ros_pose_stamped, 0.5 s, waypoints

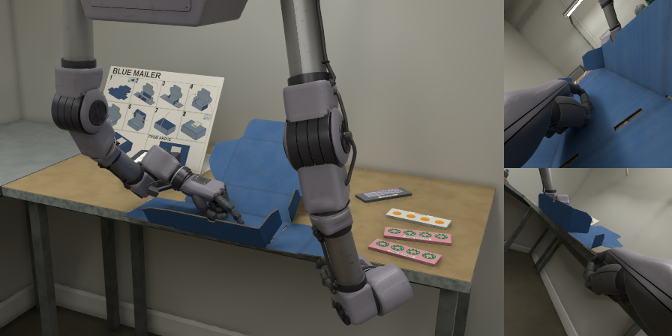R 158 -289 747, 40 37 -84, 61 57 54, 0, tips 33 79 94, 26 110 121, 5 40 64, -11 37 58, -27 36 54. L 269 39 785, 11 -41 -91, 0 91 -41, 0, tips 33 -79 92, 26 -110 121, 5 -41 64, -11 -37 59, -27 -36 55. Base. Camera -983 -657 1415, 85 42 -32, 44 -90 1
right_pose: {position: {x: 0.1576, y: -0.2894, z: 0.7467}, orientation: {x: 0.383, y: 0.879, z: 0.259, w: 0.115}}
right_gripper: {position: 0.0000}
right_thumb: {thumb_x: 0.0327, thumb_y: 0.0786, thumb_z: 0.0943}
right_index: {index_x: 0.0264, index_y: 0.1099, index_z: 0.1211}
right_middle: {middle_x: 0.0050, middle_y: 0.0401, middle_z: 0.0638}
right_ring: {ring_x: -0.0112, ring_y: 0.0374, ring_z: 0.0583}
right_little: {little_x: -0.0269, little_y: 0.0362, little_z: 0.0544}
left_pose: {position: {x: 0.2687, y: 0.0393, z: 0.7855}, orientation: {x: -0.012, y: 0.976, z: -0.209, w: 0.051}}
left_gripper: {position: 0.0000}
left_thumb: {thumb_x: 0.0325, thumb_y: -0.0790, thumb_z: 0.0925}
left_index: {index_x: 0.0264, index_y: -0.1100, index_z: 0.1211}
left_middle: {middle_x: 0.0050, middle_y: -0.0405, middle_z: 0.0639}
left_ring: {ring_x: -0.0112, ring_y: -0.0373, ring_z: 0.0587}
left_little: {little_x: -0.0269, little_y: -0.0362, little_z: 0.0546}
base: {forward: 0.0000, left: 0.0000, turn_left: 0.000}

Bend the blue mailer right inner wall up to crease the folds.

right_pose: {position: {x: 0.1644, y: -0.2861, z: 0.8085}, orientation: {x: 0.358, y: 0.894, z: 0.251, w: 0.098}}
right_thumb: {thumb_x: 0.0328, thumb_y: 0.0785, thumb_z: 0.0945}
right_index: {index_x: 0.0263, index_y: 0.1107, index_z: 0.1210}
right_middle: {middle_x: 0.0050, middle_y: 0.0402, middle_z: 0.0640}
right_ring: {ring_x: -0.0110, ring_y: 0.0375, ring_z: 0.0582}
right_little: {little_x: -0.0266, little_y: 0.0364, little_z: 0.0544}
left_pose: {position: {x: 0.2652, y: 0.0399, z: 0.7781}, orientation: {x: -0.012, y: 0.978, z: -0.202, w: 0.055}}
left_thumb: {thumb_x: 0.0326, thumb_y: -0.0713, thumb_z: 0.1008}
left_index: {index_x: 0.0265, index_y: -0.1045, index_z: 0.1232}
left_middle: {middle_x: 0.0050, middle_y: -0.0406, middle_z: 0.0637}
left_ring: {ring_x: -0.0110, ring_y: -0.0365, ring_z: 0.0593}
left_little: {little_x: -0.0266, little_y: -0.0363, little_z: 0.0545}
base: {forward: -0.0001, left: 0.0000, turn_left: 0.000}
